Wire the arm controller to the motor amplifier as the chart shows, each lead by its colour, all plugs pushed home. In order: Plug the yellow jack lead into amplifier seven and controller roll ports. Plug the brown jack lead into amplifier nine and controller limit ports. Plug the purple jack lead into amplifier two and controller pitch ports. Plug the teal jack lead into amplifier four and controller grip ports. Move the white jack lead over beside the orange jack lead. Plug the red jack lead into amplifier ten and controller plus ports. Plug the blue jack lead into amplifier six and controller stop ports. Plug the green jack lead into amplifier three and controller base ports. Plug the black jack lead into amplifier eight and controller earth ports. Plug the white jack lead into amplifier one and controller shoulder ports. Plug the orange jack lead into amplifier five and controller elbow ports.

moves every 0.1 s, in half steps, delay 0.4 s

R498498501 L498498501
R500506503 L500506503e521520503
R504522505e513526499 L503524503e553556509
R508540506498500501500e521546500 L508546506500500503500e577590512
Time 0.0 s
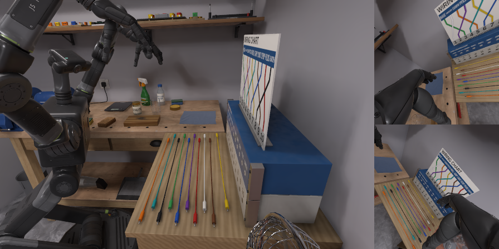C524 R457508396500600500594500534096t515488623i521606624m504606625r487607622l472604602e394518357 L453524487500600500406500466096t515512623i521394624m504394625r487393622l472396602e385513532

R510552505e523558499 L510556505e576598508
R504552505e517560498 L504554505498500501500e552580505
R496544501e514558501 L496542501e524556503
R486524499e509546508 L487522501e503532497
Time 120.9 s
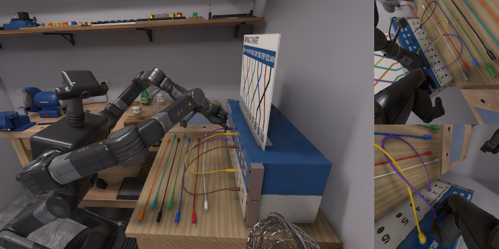C524 R541590441578558477505531595001t518536607i518557609m506546562r489544556l478542551e454568373 L502578486560556557451470582012t517472607i518434608m507457574r490460566l479461560e428556546

R496498498t500496500i499505499m500499502r500499501l500500501
R496496498t499492501i499509499m500498506r500500503l500498504
R494494500t499494501i499507499m500498507r500499505l500499503
R489490499t499497500m500499507r500498507l501499504
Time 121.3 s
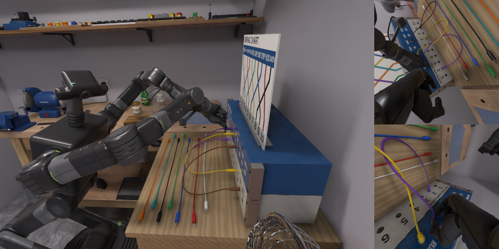C524 R540589442579558477505531595002t519535607i518557609m506546562r489544556l478542551e453567373 L501578486560556557451470582012t517472607i518434608m507457574r490460566l479461560e428556546

R473480497500502500500m500500506
R458470491r500500502l501498504
R441464477497506500500m500500503r500500502l501499504
R431464460494510500500l501499503
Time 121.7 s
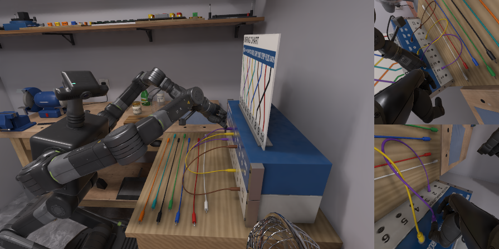C524 R539589442578558477505531595012t518528607i517566608m506543568r490542560l478541554e453566372 L502578486560556557451470582012t517472607i518434608m507457574r490460566l479461560e428556546

R422466446493516498500i500499500e466454445
R418470436493518498500r500499501l500500501e459452440
R418476433494522500500 L494500500499496498500
R423486432497526500500r500499501 L489504502499490498500
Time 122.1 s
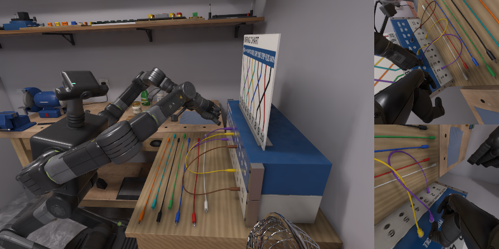C524 R531584439578557474508532594012t518528607i517567608m506543574r490541564l479539558e451562368 L502578486560556557451470582012t517472607i518434608m507457574r490460566l479461560e428556546

R432498434502532499500 L483508504497484497500
R438506435505536496500 L477510507497480497500
R442512436506538495500 L473510508496476495500e504502499
R442512436506540495500 L473512508496476495500e510508496
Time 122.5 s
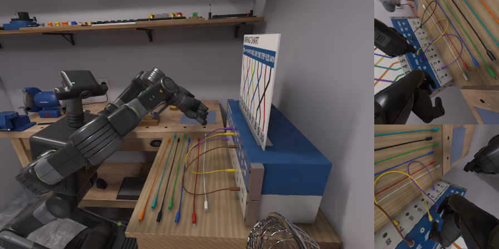C524 R515578426575555462520536591012t518528607i517566608m506543574r490540566l479539560e443553356 L501578486560556557450470581012t517472607i518434608m507457574r490460566l479461560e428556546

R442512436506540495500e468482472 L473512508496474495500e512506495
R444514435507540496500e469484474 L474514510497474497500
R444510435506540495500 L473510508496476495500
R444512435506540495500 L473512508496476495500
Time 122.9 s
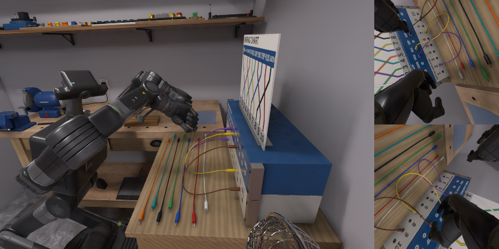C524 R503580413565554447543532585012t518528607i517566608m506543574r490540566l479539560e436549346 L497580488552556564438474574012t517472607i518434608m507457574r490460566l479461560e428556546

R442512436506540495500 L474512510496474495500
R445514437507540496500 L474512510497474497500
R445514437507540496500e473494478 L474512510497474497500
R446516438506540495500e474494480 L473516508496476495500
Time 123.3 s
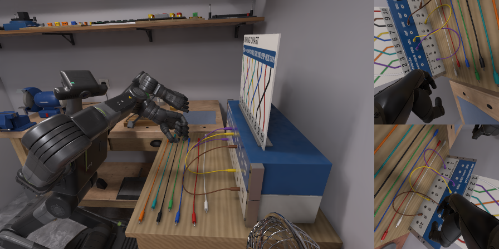C524 R491583399551554433565526571012t518528607i517566608m506543574r490540566l479539560e430546340 L491583490543557570426478563012t517472607i518434608m507457574r490460566l479461560e429556546

R451524444506540492500e483498486 L474524510496476493500
R459536453505540490500 L475534508496476493500e505490488
R470550462505538490500 L478552506496476493500e511490482
R477560470502538490500 L481560503496476490500e520496480
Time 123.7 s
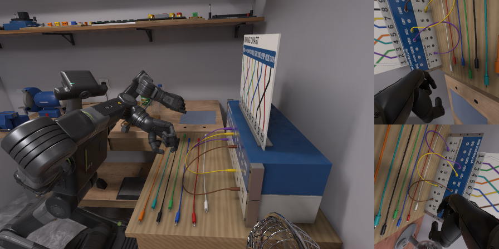C524 R480586386534557425583520552012t518528607i517566608m506543574r490540566l479539560e425545335 L486586493531558576415481549012t517472607i518434608m507457574r490460566l479461560e430555544

R479564476502536490500e527506522 L481566503495476488500
R482560479502534490500e519494528 L484558503495478488500
R486542483502526490500e513492524 L486544502498484491500
R488526489500518494500e512498516 L489528502499490496500e512496484
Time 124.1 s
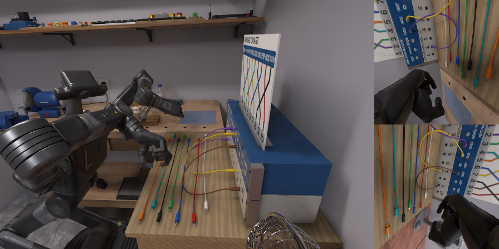C524 R472594377517558420595512529012t518528607i517566608m506543574r490540566l479539560e423545333 L481595494522558578407487535012t517472607i518434608m507457574r490460566l479461560e431553542

R493512495500508497500e508502506
R496504498 L496502498
hold
hold
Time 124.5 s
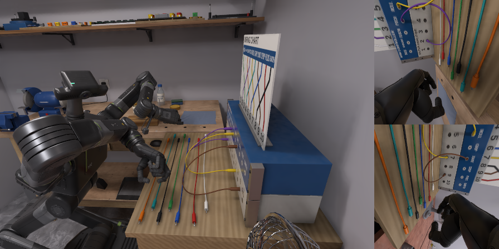C524 R469605373504558419599506509012t518528607i517566608m506543574r490540566l479539560e427545338 L478606495515559579403495523012t517472607i518434608m507457574r490460566l479461560e437555538

hold
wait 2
R498498501
hold
hold
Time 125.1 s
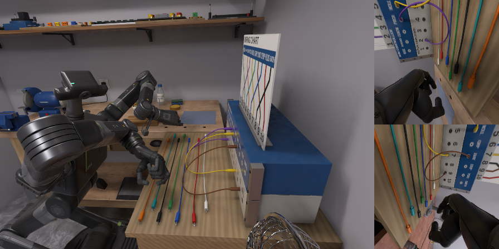C524 R468606373502558419600505506012t518528607i517566608m506543574r490540566l479539560e428545339 L478607495514559579403495522012t517472607i518434608m507457574r490460566l479461560e437554537

hold
R497512500502504499500e502492511 L497510500500496497500
R499528498500508497500e507488526 L497526500499492496500e513494481
R499548498500512494500e525500534 L497548500499486496500e521490466
R500562500499514493500e540520534 L500558500499484493500e532502461
R499564498500514494500e543526531 L499558498499484493500e538514464
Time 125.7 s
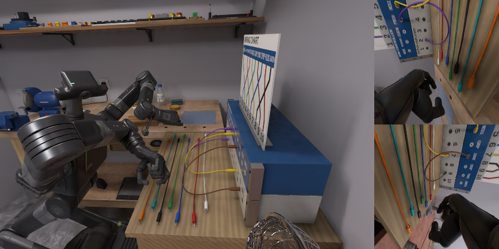C524 R468606373502558419600505506012t518528607i517566608m506543574r490540566l479539560e428545339 L478607495514559579402495521012t517472607i518434608m507457574r490460566l479461560e437554537

R499554498500512494500e532516533 L499552498499488496500e531512468
R499538498e518504530 L497538500e517500474
R497530500e513500524 L496530501e510500481
R497520500e509502513 L497520500e508500488
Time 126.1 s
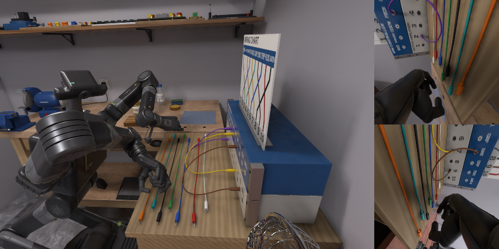C524 R468617373497559419600502498012t518528607i517566608m506543574r490540566l479539560e432545345 L477617495509559580401499512012t517472607i518434608m507457574r490460566l479461560e441554532

R497514500 L497514500
L499506498
hold
R499504498 Li500501500
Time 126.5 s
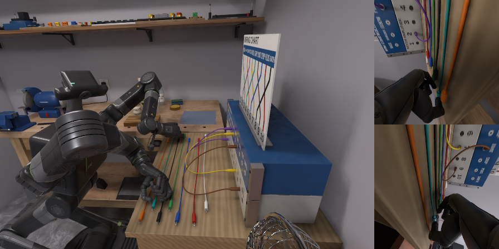C524 R468625373495559419600500494012t518528607i517566608m506543574r490540566l479539560e437547351 L477625495507559580400500508012t517472607i518434608m507457574r490460566l479461560e446555526

hold
hold
Rt502499500
R499502498t502505500i501495500 Lt502495500i501505500
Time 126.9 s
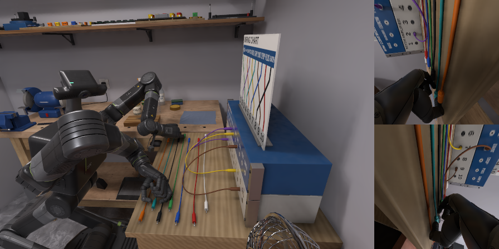C524 R468626373495559419600499494012t516528606i517566608m506543574r490540566l479539560e438548352 L477626495507559580400501508012t516472606i517433608m507457574r490460566l479461560e446555525

R499500498t501505500 L497500500t501495500
Ri501495500 L497498500i501505500
Ri501494499 Li501506499
hold
Rt501501500i501494499 Lt501499500i501505500
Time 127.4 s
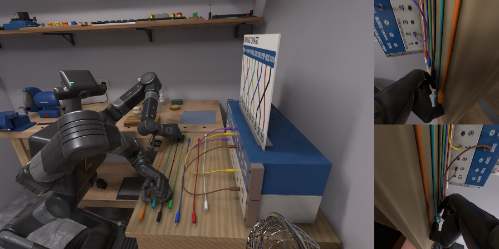C524 R468626373495559419600499494010t517529606i517565608m506543574r490540566l479539560e438548352 L477626495507559580400501508010t517471606i517434608m507457574r490460566l479461560e446555525

Rt501502500i501494500 L497500500t500498500i500505500
Li500505500
Rt501503500i501494500 Lt500497500i500505500
Rt500503500i501494499 Lt501498498i501504497m500500499
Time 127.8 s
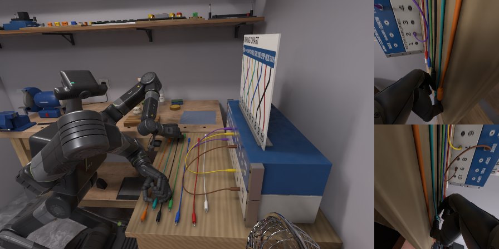C524 R468626373495559419600499494005t517533606i518562608m506543574r490540566l479539560e438548351 L477626495507559580400500508004t517467606i518440608m507457574r490460566l479461560e446555526

Rt500498500i500496499 Lt502490494i503511493m500500497r500500497l500500498
Rt501506496i502491495m500500499r500500499l500500499 Lt503482489i504517488
Rt502515491i503484489m500500497r500500497l501500497 Lt502481489i503518488m500500497r500500497l501500497
Rt503521487i505479485 Lt502480488i502519487m500500497r500500497l501499497
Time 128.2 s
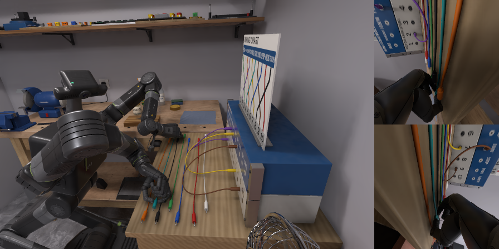C524 R468625373496559419600499494002t517534607i518559609m506543574r490540566l479539560e438548351 L478625495507559580400501508001t517466607i518442609m507457574r490460566l479461560e446555526

Rm500500497r500500497l501501497 Lm500500497r500500497
Rm500500497r500500497l501501497 Li504520487m500500497r500500497l500500498
Rm500500497 Lm500500497r500500497l500500498
R497502500t503520487m500500497r500500497l500500498
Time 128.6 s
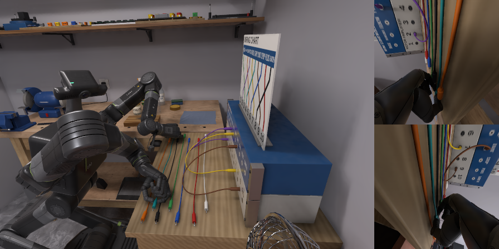C524 R468625372496559419600499494000t517535606i519558608m506543572r490540564l479539558e438548351 L477626495507559580400501508000t518465606i519443608m507457571r490460563l479461557e446555526

Rm500500497r500501497l500500498 Lm500500497r500499497l500499498
hold
Rm500500497r500501498l500501498
Lm500499498r500499499l500499499
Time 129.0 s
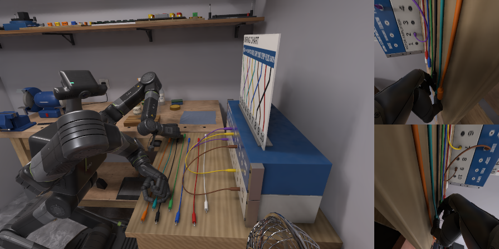C524 R468625373496559419600499494000t517536606i518558609m506543569r490540561l479540555e438548351 L477625495507559580400501508000t517465606i519443608m507456567r490460559l479461554e446555526

hold
Rm500501498r500501499l500501499
Lm500499499r499499499l500499499
hold
Rm500501500r500501499
R497496500t503519488i504480486m500501500 L496494501t503481488i504518487r500499500
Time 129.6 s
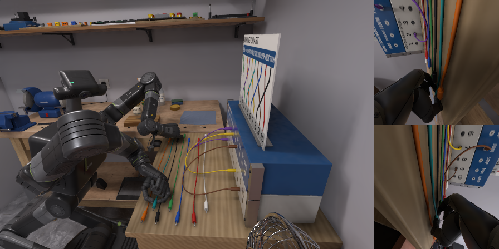C524 R468625373495559419600499494000t517536606i518558609m507544563r490541557l478541552e438548352 L477625495507559580400501508001t517465606i519443608m507455563r490459557l478459552e446555526

R496486501t503518489i504481487 L494486500t503482489i504517488
R495468504500498503500t503517489r499501499 L495466497500502500500t502484490i503516489
R494450505500496503500t502516491i503483489 L495448494501504502500t501488493i502512493r500499499
R499432508500488506500t501512494i502487492m500500499l500501499 L499432493501512504500t501493496i502508496m500500499l500500499
R507424508499478508500t501507496i501490495e448466471 L506426489504522507500
R515420508499470511500 L512422487504530510500e449474536
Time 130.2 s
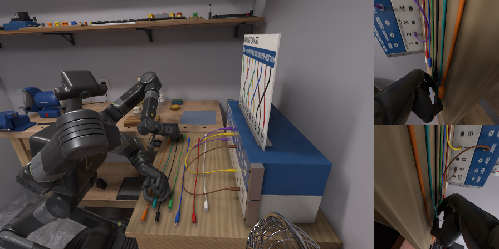C524 R468624373495559419600500494001t517536606i519557609m506545563r490542556l478542551e437547351 L477624495507559580400500508001t518465606i518443608m507455562r490457556l478458551e446554526

R518420508498466513500t501508496i501490494 L517422486503536513500m500500501l501500500e448480537
R520426511498464513500t501511494i502489493m500500501l501499500e458494455 L520426480505538515500t502491496i500509495l501500501e459492535
R523432514498462513500t502512493i503488492e476516452 L522434473506538513500t502489495i501510494e481512530
R527446519496462514500t502514492i503486491e489522460 L524448463506538510500t502488494i502511493e498514515
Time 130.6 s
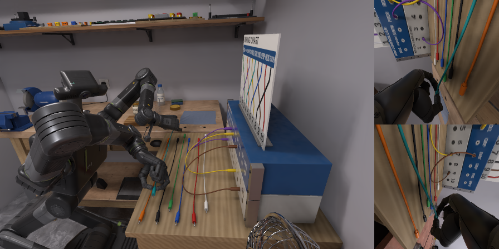C524 R469611374501558419600505505001t517535606i518557609m507545562r489543555l478543550e430541347 L478611493513559580402496519001t517465606i521444608m507455562r490457555l478458550e439550530

R531454523495460512500t502516491i503485490e499524469 L526456456506540510500t502486492i502513491e502508506
R531458526495460510500t502517490i504483489e506526473 L525458452508540509500t502485492i500514490e510510502
R529460525495460510500e506522476 L522458452507540508500t503485491i497514489e516514500
R529462525494460508500 L525462452507540508500t503486492i500514490
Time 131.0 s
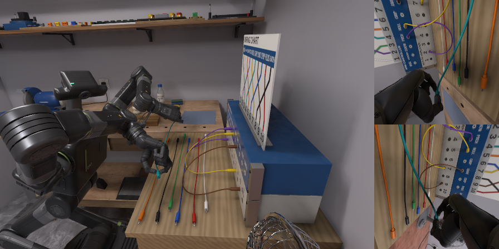C524 R474597377516558420595514529001t517535606i518557609m506545563r489543555l478542550e421540338 L483597489528558577411486543001t518465606i520444608m507455563r490457555l478458551e431548537

R532464525495462507500 L526468454505540506500t502485491i503514491
R534474526497466505500 L529482454505540506500t502484490i503515490
R536482527497470505500 L533492453503540503500
R536488527497470503500 L536502453503540503500
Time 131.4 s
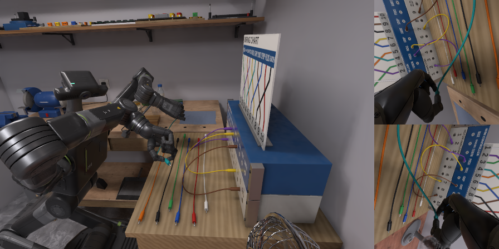C524 R481589383533557425582522553001t517535606i518557609m506545563r489543555l478542550e422544333 L489589479544557569427478565001t518465607i518443608m507455563r490457555l478458551e433550537

R538492525498472501500 L536508453503540500500
R538492525498472501500 L536510453503542500500
R538492525498472501500 L537508452503542500500
R538492525497472500500t502515491i504485489 L539508453501542502500e519520494
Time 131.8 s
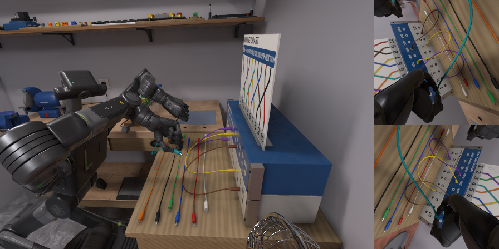C524 R489584388547557432567527569001t517535606i518557609m506545563r489543555l478542550e423546332 L496586469560557557448474581001t518465607i519443608m507455563r490457555l478458551e435552536

R538492525497472500500t502517490i504483488e515512505 L537510454501542502500
R538492525498472501500e512508505 L539510456500540500500
R538490525498474501500t502515491i504485489e517510507 L540510455502540499500
R537494521498476501500t502517490i504483488 L541522459502534499500
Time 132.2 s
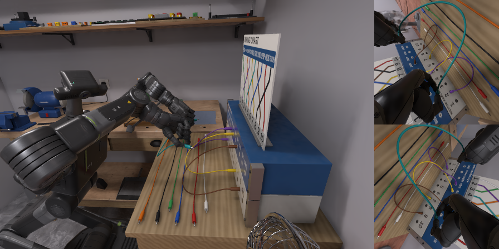C524 R497583394559556442552529580001t517535606i518557609m506545563r489543555l478542550e426549332 L505588459573556539473471592001t518465607i519443608m507455563r490457555l478458551e440556536

R535496519500478500500t502515491i504484489 L544538462503528500500
R533498516500482500500t502516491 L548562469501518502500
R530502516500486500500t501512493i503487491m500500499 L550580475t502488493i502512493
R525502513500490500500t501508496i502491494 L548586482t501486492i502514492
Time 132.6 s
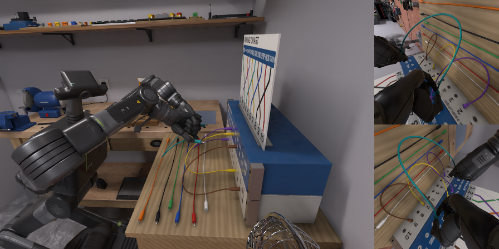C524 R506581400568556452536531588001t517535606i518557609m506545563r489543555l478542550e429551333 L513591449581556519499470595001t518465607i519443608m507455563r490457555l478458551e444560533

R519502510500494497500 L546576486t501484491i503515491e529538475
R510498505500496497500 L545560490t501485491e523530477
R504500502 L540544494t501489495i502511494m500500499e519522479
L529528496t501492496i502509495
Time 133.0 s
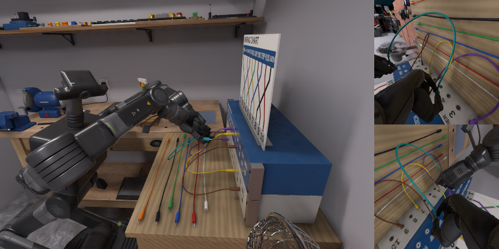C524 R513582403573556460526531591001t517535606i518557609m506545562r489543555l478542550e433554335 L523604443581557511509469595001t518465607i518444608m507455563r490457555l478458551e451567529

L519516497
L507506499
Lt500491496m500500501
hold
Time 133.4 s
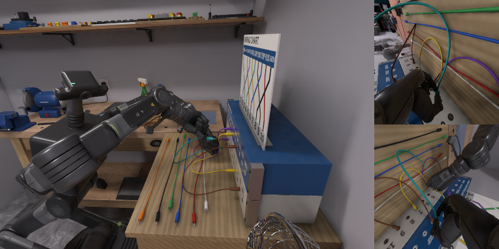C524 R515582404574556462524531592001t517535606i518557609m507545562r489543555l478542550e434555336 L532616441582557511509469595001t518465607i520444609m507455562r490457555l478458551e456573524

L500498500
hold
hold
L497498500
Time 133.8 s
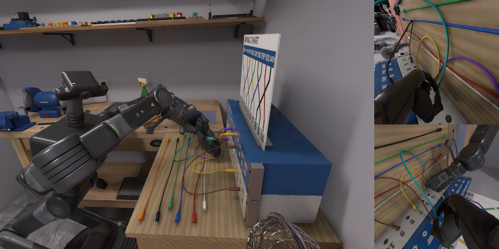C524 R515582404574556462524531592001t517535606i518557609m507545562r489543555l478542550e434555336 L534617441582557511509469595001t518466607i520444609m507455562r490457555l478458551e457575523

L500498500
L504498499
L509498498499500498500t501492496i500508495
L511498498
L513496499i501507496
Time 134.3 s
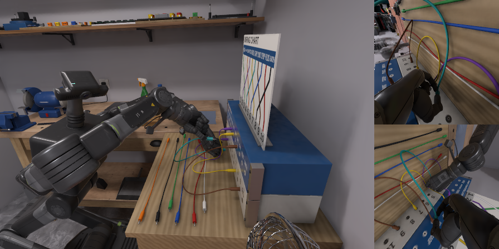C524 R515582404574556462524531592001t517535606i518557609m507545562r489543555l478542550e434555336 L534617441582557511509469595001t517465607i520444609m507455563r490457555l478458551e457575523

L510496499
R497496500
hold
L500498500
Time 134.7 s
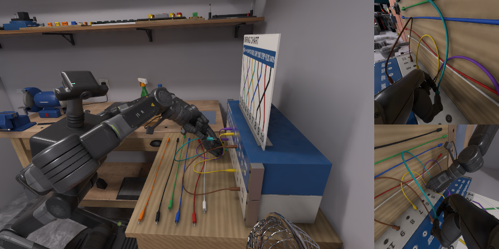C524 R515582404574556462524531592001t517535606i518557609m507545562r489543555l478542550e434556336 L536617441582556510509470595001t517466607i518444609m507455563r490457555l478458551e457575522

hold
Rt500508496m500500501
Lt501491496i501509495
L501498502t501489495i502510494
L504498502t501488494i502512493
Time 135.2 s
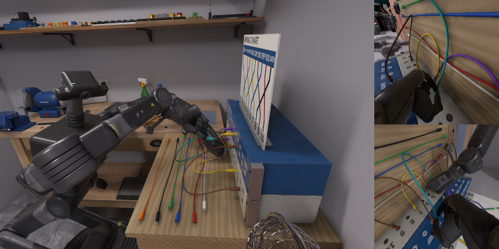C524 R515582404574556462524531592001t517535606i518557609m507545562r489543555l478542550e434555336 L537617441582556510509470595001t518466607i519444609m507455563r490457555l478458551e458576522

Lt501486493i502513492
Lt502486492i500514491
Li497512492
hold
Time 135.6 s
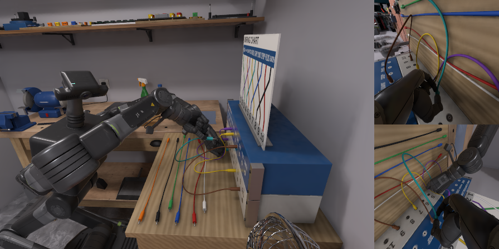C524 R515582404574556462524531592001t516535606i518557609m506545563r489543555l478542550e434555336 L538617441582556510509470595001t518465607i520444609m507455563r490457555l478458551e458576522

Li502514491
hold
L503498500t502480488i503518488r500500501
L508500501t503478485i504520485
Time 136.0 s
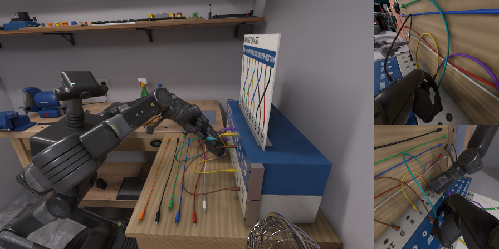C524 R515582404574556462524531592001t516535606i518557609m506545563r489543555l478542550e434555336 L538617441582556510509470595001t517466607i519444609m507455563r490457555l478458551e458576522

L511500501t503477485
L511500501
Lr500500499
hold
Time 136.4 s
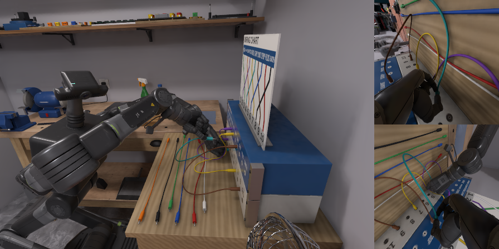C524 R515582404574556462524531592001t516535606i518557609m506545563r489543555l478542550e434555336 L538617441582556510509470595001t517466607i519444609m507455563r490457556l478458551e458576521

hold
L510500502
L513500502
hold
hold
